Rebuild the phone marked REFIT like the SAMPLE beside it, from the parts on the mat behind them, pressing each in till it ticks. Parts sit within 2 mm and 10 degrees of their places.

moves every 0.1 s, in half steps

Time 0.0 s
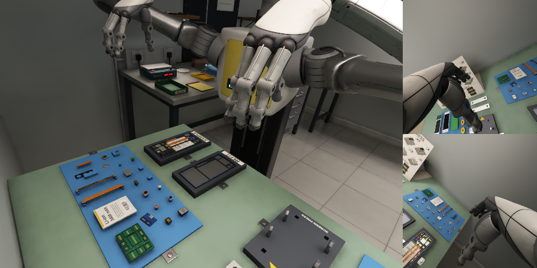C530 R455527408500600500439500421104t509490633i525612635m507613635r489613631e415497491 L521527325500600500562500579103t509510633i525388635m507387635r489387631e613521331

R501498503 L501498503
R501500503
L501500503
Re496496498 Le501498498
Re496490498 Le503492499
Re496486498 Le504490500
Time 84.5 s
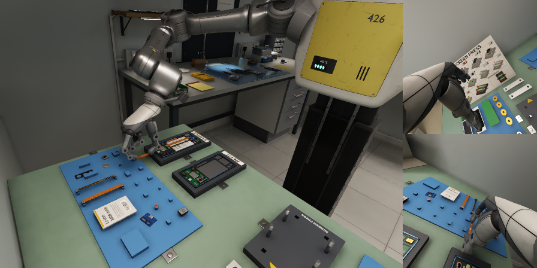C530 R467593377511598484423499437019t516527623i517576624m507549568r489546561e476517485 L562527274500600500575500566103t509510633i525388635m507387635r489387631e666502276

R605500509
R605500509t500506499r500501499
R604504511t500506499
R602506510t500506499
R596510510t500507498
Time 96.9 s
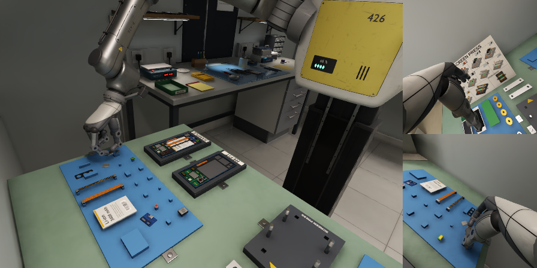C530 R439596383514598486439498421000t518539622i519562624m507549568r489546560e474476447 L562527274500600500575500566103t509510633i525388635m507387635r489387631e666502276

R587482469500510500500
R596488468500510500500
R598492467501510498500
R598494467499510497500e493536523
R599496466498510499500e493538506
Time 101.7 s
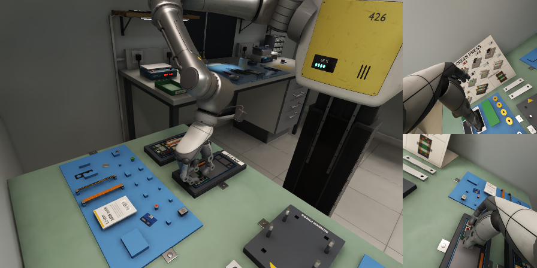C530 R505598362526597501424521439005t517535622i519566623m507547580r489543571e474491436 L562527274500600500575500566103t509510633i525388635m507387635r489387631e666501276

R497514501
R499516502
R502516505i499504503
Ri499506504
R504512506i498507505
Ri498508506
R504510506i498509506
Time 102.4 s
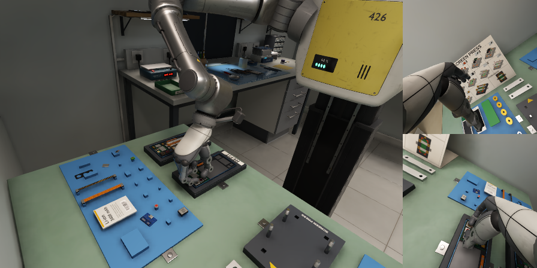C530 R504598362526597501424521439004t517535622i519563620m507547580r489543571e473492436 L562527274500600500575500566103t509510633i525388635m507387635r489387631e666501276

R506504507i498510507
R506496507i497511507
R506488507
R500484506t500498500i498511504
R476484505497500501500t499495500i498513502e499482513
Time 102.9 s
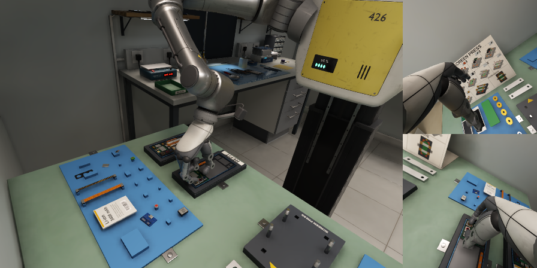C530 R505596362526597501424521439009t517534622i517572627m507547580r489543571e473490437 L562527274500600500575500566103t509510633i525388635m507387635r489387631e666501276

R450488505494500504500t499492500i499509498
R425492508494500504500t498490500i500504496
R408494512496498505500t498491500i500502497
R398494511493500506500i500500498
R397494509493500506500
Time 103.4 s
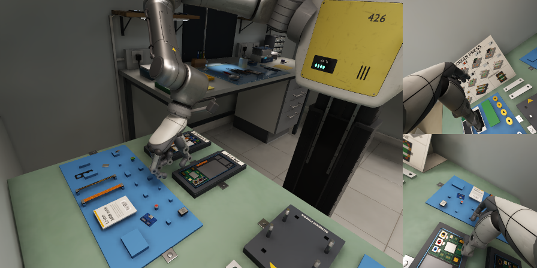C530 R485594364522597497423515438026t515522622i516581624m507547580r489543571e472487446 L562527274500600500575500566103t509510633i525388635m507387635r489387631e666502276

R398498510493500506500
R398498510493500506500
R398500510493500506500
R398500510493498506500e500504506
R398502510493500506500
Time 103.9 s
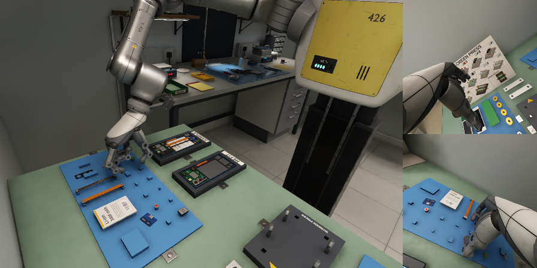C530 R457594365518598492423509436026t515521622i517580623m507547580r489543571e472487452 L562527274500600500575500566103t509510633i525388635m507387635r489387631e666502276

R399500508493500506500
R404504507493500506500
R411506511493500506500
R429506509493500506500
R449506507493500506500
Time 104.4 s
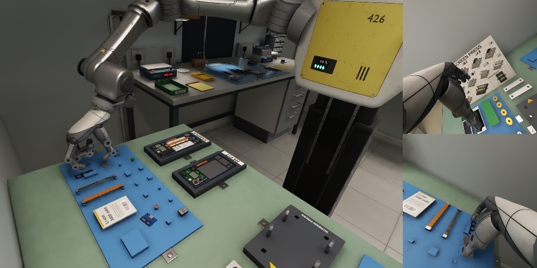C530 R432595367514598487423502436026t515521622i517580623m507547580r489543571e471497457 L562527274500600500575500566103t509510633i525388635m507387635r489387631e666502276

R472506504
R486502503
R496500500
hold
hold
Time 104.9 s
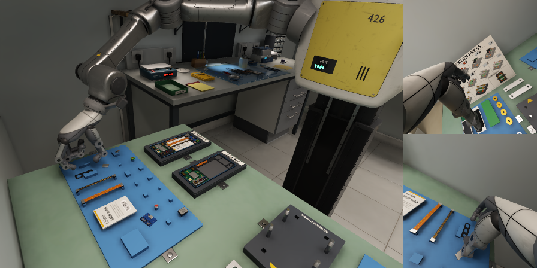C530 R428596367512598486423500436026t515521622i517580623m507547580r489543571e471501458 L562527274500600500575500566103t509510633i525388635m507387635r489387631e666502276

hold
hold
hold
R504496500
hold
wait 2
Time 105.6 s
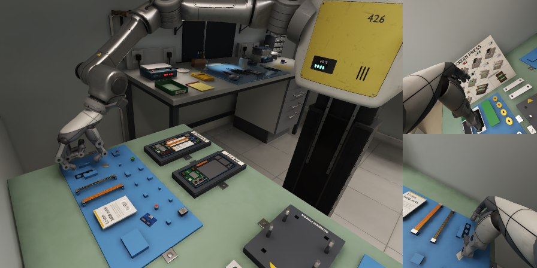C530 R428596367512598485423500436026t515521622i517580623m507547580r489543571e471501458 L562527274500600500575500566103t509510633i525388635m507387635r489387631e666502276

R497512497499498502500
R492526492
R495530496498498499500
R500526500
R501516503
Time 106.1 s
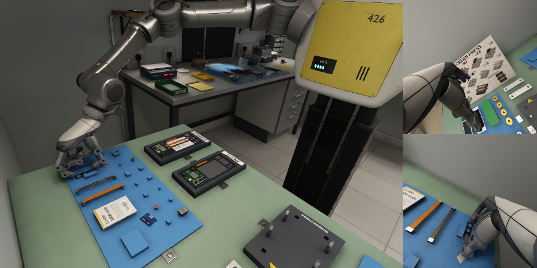C530 R426602366512598485424500435026t515521622i517580623m507547580r489543571e471508457 L561527274500600500575500566103t509510633i525388635m507387635r489387631e666502276

hold
hold
Rt500502500i500499500
R502500501t501505500i501495500
hold
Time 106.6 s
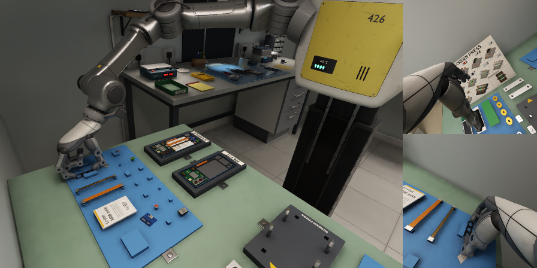C530 R426603366512598485424499435023t515523622i517578623m507547580r489543571e471509457 L562527274500600500575500566103t509510633i525388635m507387635r489387631e666502276

Rt501504500i501495500
Rt500502500i500498500
Ri500497499m500500497r500500498
Rr500500497
Rt500504500m500500496r500500497
Rm500500497r500500497
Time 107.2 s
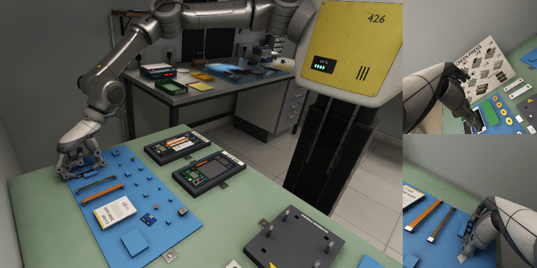C530 R426603366512598485424499435023t515523622i517578624m507547576r489543568e471509457 L562527274500600500575500566103t509510633i525388635m507387635r489387631e666502276

hold
hold
R502496501t500503499m500500499r500501499
R502492501
R502484501
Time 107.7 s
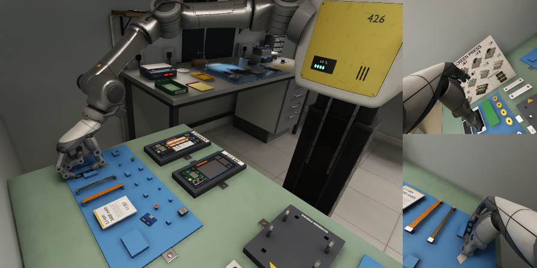C530 R426602366512598485424499435023t515524622i517578624m507547574r489544566e471508457 L562527274500600500575500566103t509510633i525388635m507387635r489387631e666502276

R508474501
R529470499
R553470498
R582474495
R601478497503500499500
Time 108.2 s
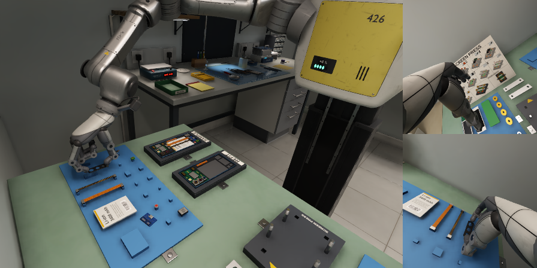C530 R439596365512598484424498435023t515524622i517578624m507547574r489544566e471495455 L562527274500600500575500566103t509510633i525388635m507387635r489387631e666502276

R612482497
R614488498
R614494498
R612496497
R613498495500500500500
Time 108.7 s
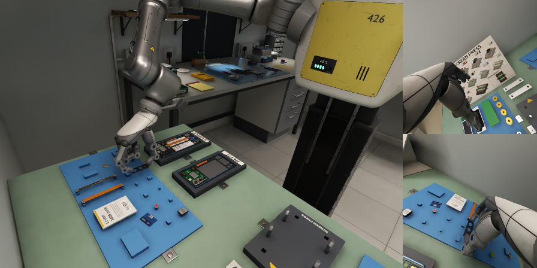C530 R468593364512598485424499435023t515524622i517578624m507547574r489544566e471490456 L562527275500600500575500566103t509510633i525388635m507387635r489387631e666502276

R613498495
R613502495
R610504496e501522461
R603506498e501526455
R592508497
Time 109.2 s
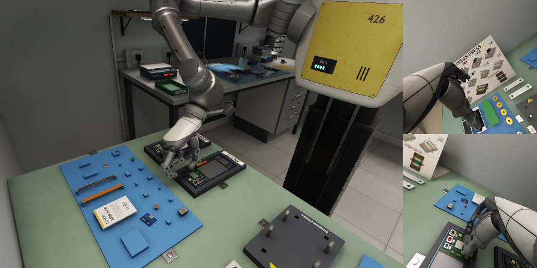C530 R496594362512598485424499435023t515524622i517578624m507547574r489544566e471496450 L562527274500600500575500566103t509510633i525388635m507387635r489387631e666502276

R571508497
R548508500
R528504501
R517502501
R508500501
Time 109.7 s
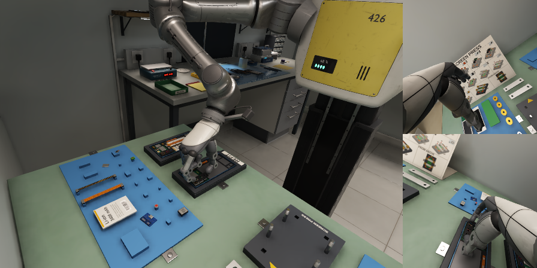C530 R506596362512598485424499435023t515524622i517578624m507547574r489544566e472501444 L562527274500600500575500566103t509510633i525388635m507387635r489387631e666502276

hold
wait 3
R498500506
hold
hold
hold
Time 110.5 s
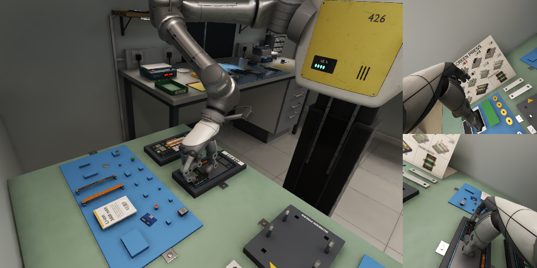C530 R505596362512598485424499435023t515524622i517578624m507547574r489544566e472501445 L562527274500600500575500566103t509510633i525388635m507387635r489387631e666502276

R499504502500502500500
R499510502
R499510502
R499506502
hold
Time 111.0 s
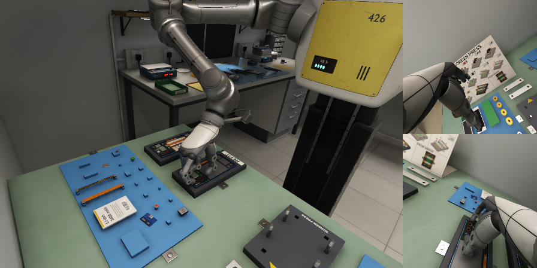C530 R505598362512598485424499435022t515524622i517577623m507547574r489544566e472503444 L562527274500600500575500566103t509510633i525388635m507387635r489387631e666502276

hold
Rt500500501i500499500
R501500503t500499500i500501500
Rt500498500i500502500
hold
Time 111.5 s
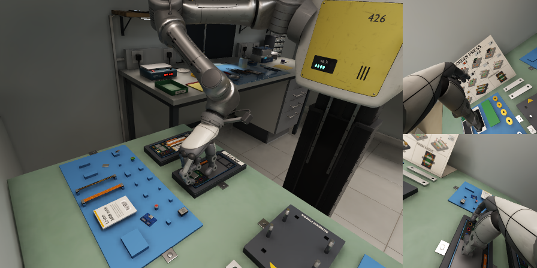C530 R505598362512598485424499435024t515523622i517578623m507547574r489544566e472503444 L562527274500600500575500566103t509510633i525388635m507387635r489387631e666502276

Rt500497500i500502500
Rm500500503r500499503
Rm500500504r500499504
Rm500500504r500499504
Rm499500503r500500503
hold
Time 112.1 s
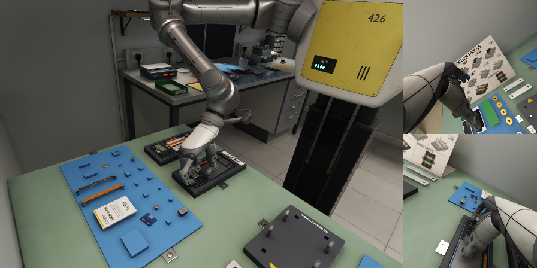C530 R505598362512598485424499435027t515521622i517580623m506547579r489543571e472503444 L562527274500600500575500566103t509510633i525388635m507387635r489387631e666502276

hold
R499492502m500500501
R501486503
R508488508496502490500
R514494514491504479500
R514498519489506474500
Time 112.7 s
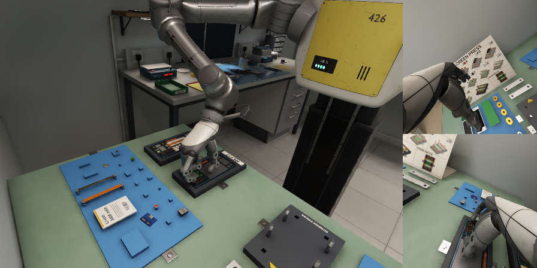C530 R507597363519597482423503437027t515521622i517580623m506547580r489543571e471503448 L562527274500600500575500566103t509510633i525388635m507387635r489387631e666502276

R515500517489504474500
R509502510492502484500
R503506503
R500510500
R498512499
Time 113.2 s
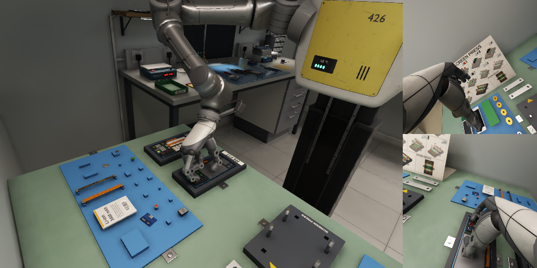C530 R509598365529593476422509438026t515521622i517579623m506547580r489543571e471505454 L562527274500600500575500566103t509510633i525388635m507387635r489387631e666502276

R497516501i499502501
R499518502
R500516504i498505503
Ri498506504
Ri498507504
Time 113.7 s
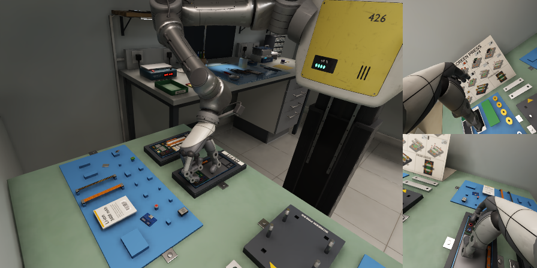C530 R508598364529593475422507438025t515521622i518576621m506547580r489543571e471506455 L562527274500600500575500566103t509510633i525388635m507387635r489387631e666502276

Ri498508505
Ri497509505
R502506505i497510505
R504498506i497511505
R504490506i497511505
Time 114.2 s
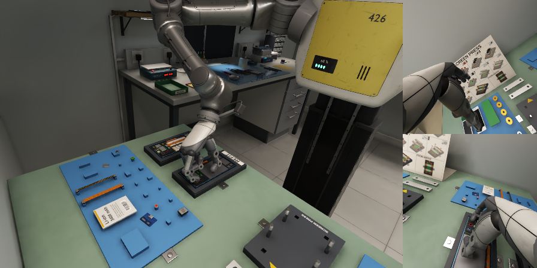C530 R508598364529593476422508438026t515521622i517578623m506547580r489543571e471505455 L562527274500600500575500566103t509510633i525388635m507387635r489387631e666502276

R498484506503502499500t500502500i499503502
R479484515502512501500t501505500i501493499e499482508
R456486527503522503500t501508500e498480521
R434490539502532505500t501510500i501492498e499484534
R420492547504538506500t502511500i501494499e500490541
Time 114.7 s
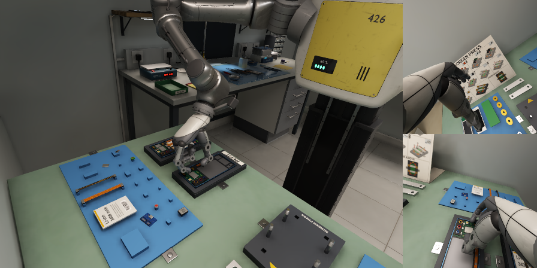C530 R500594369523594473414507450016t516528622i517575624m506547580r489543571e471501460 L562527274500600500575500566103t509510633i525388635m507387635r489387631e666502276

R412496550505544509500t501505500i501494499e500496537
R410496549507548509500t501504500i501495500e501496524
R411498547507550509500t500502500i500495500e499498517
R411498547508552508500i500496500e501498509
R410500549510552508500t500502499i500498499m500500499
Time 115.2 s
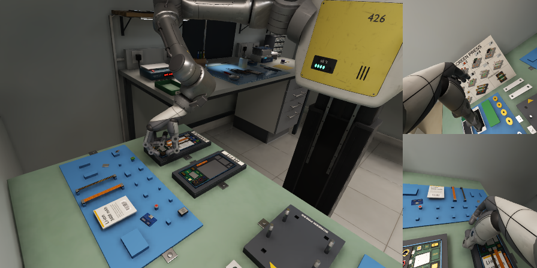C530 R475594382505596472400503491005t517536622i518567624m507547580r489543571e471500467 L562527274500600500575500566103t509510633i525388635m507387635r489387631e666502276

R410502549510550506500t500503499i500497499m500500497r500500497
R413504546510546506500t500499500i500500501m500501500r500500501
R420504540508542506500t500501500i500498500m500501500r500500499
R438504530507534503500t500501500i500498499m500500498r500501498
R456504523506524502500t500502500m500500497r500500497
